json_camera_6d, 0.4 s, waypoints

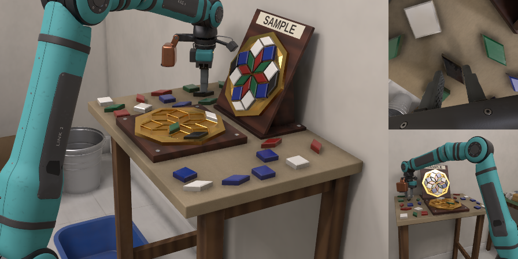R 31 -134 1685, -2 92 40, -9 40 -91, 31. Camera 579, 1 -92 -40
{"arm": {"position": [0.031, -0.134, 1.685], "rotation": [0.996, 0.048, -0.072, -0.086, 0.396, -0.914], "gripper": 0.031}}

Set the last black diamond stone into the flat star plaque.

{"arm": {"position": [0.031, -0.123, 1.690], "rotation": [0.997, 0.044, -0.063, -0.075, 0.392, -0.917], "gripper": 0.031}}
